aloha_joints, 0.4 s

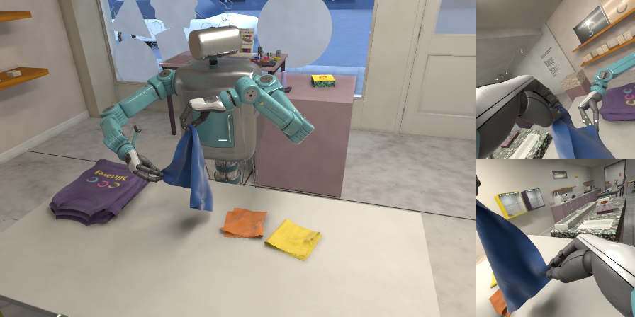R joints 77 32 -70 81 106 -35 29, 595 -7 1007, -24 81 -53, 95 31 3, 0, tips 15 41 125, 22 49 125, 3 47 124. L joints 78 39 -35 98 89 -65 2, 559 108 1185, 17 -51 -84, -58 64 -50, 0, tips 15 -46 121, 20 -58 125, 3 -52 123. Torso joints 276. Base. Camera 1458 607 1618, -82 -31 -48, -33 94 -4
[1.368, 0.675, -0.612, 1.713, 1.554, -1.140, 0.027, 0.00, 0.015, -0.046, 0.121, 0.020, -0.058, 0.125, 0.003, -0.052, 0.123, 1.344, 0.563, -1.225, 1.406, 1.848, -0.614, 0.499, 0.00, 0.015, 0.041, 0.125, 0.022, 0.049, 0.125, 0.003, 0.047, 0.124, 0.276, 0.000, 0.000, 0.000]

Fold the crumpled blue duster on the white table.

[1.320, 0.708, -0.629, 1.772, 1.395, -1.065, 0.267, 0.00, 0.019, -0.070, 0.109, 0.020, -0.036, 0.115, 0.005, -0.048, 0.120, 1.510, 0.648, -1.378, 1.539, 1.534, -0.587, 0.839, 0.00, 0.020, 0.077, 0.106, 0.018, 0.025, 0.113, 0.005, 0.037, 0.118, 0.277, 0.000, 0.000, 0.000]
